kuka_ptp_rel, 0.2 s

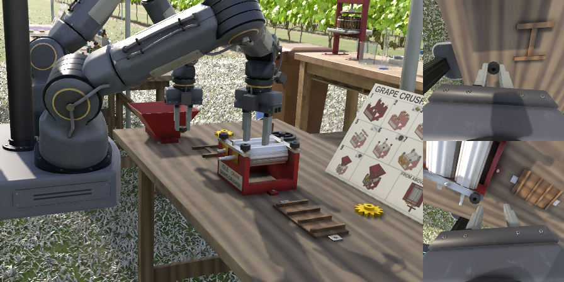R joints 18 55 50 89 -61 74 21, 512 -114 164, 0 0 -100, 51 -86 0, 44. L joints -22 46 -43 103 16 37 59, 459 269 102, -1 0 -100, 99 -14 -1, 23. Torso joints 589. Base. Camera -107 -1262 519, 38 88 -27, 92 -39 4

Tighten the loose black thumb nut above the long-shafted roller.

R: PTP_REL {A1 -3.63, A2 3.17, A3 0.03, A4 -0.87, A5 -1.69, A6 0.22, A7 -2.51}
L: PTP_REL {A1 -6.39, A2 4.74, A3 -2.96, A4 -8.17, A5 3.08, A6 7.51, A7 14.20}
L: GRIP(0.3)
